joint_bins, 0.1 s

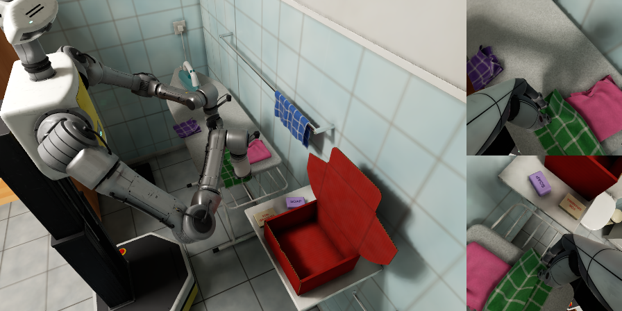R joints 34 31 -45 106 49 -94 149, 592 -82 89, 3 71 -70, 2 -70 -71, 0, tips 18 48 132, 24 60 135, 6 58 134, -11 55 131. L joints 37 36 -51 107 53 -90 152, 593 109 88, 3 -71 -70, -3 -70 71, 0, tips 18 -47 134, 26 -59 136, 7 -57 135, -11 -52 131. Torso joints 898. Base. Camera 283 -881 999, 24 67 -70, 92 -39 -6

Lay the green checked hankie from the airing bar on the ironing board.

128 127 129 126 134 124 128 0 128 128 128 128 128 128 128 128 128 128 128 128 128 127 129 124 136 124 127 0 128 128 128 128 128 128 128 128 128 128 128 128 128 128 128 128
